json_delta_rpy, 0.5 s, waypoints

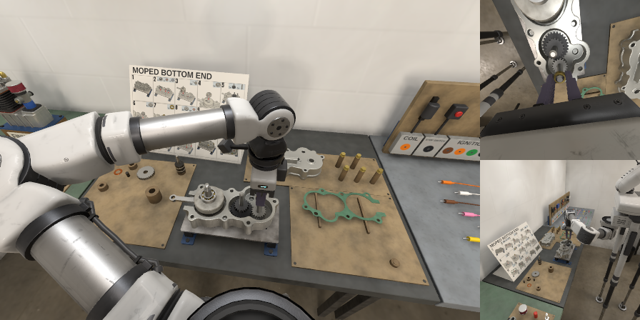R 558 -4 962, -1 0 -100, 100 -2 -1, 22. Base. Camera 250 10 1389, 70 8 -71, 12 -99 0

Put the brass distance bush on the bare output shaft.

{"arm": {"position": {"x": -0.4, "y": -0.5, "z": -47.5}, "rotation": {"roll": 0.0, "pitch": -0.1, "yaw": 0.0}, "grip": 0.00}}
